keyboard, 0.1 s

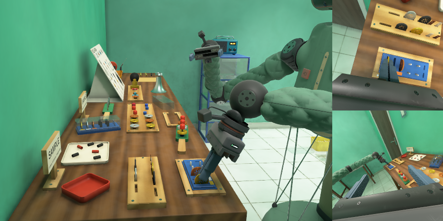R 165 122 1284, -23 7 -97, -95 19 24, 110. L 97 344 659, -45 89 -5, -12 0 99, 2. Base. Camera 383, 1 27 96, 100 -2 0

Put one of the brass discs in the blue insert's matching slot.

L> f1 x2
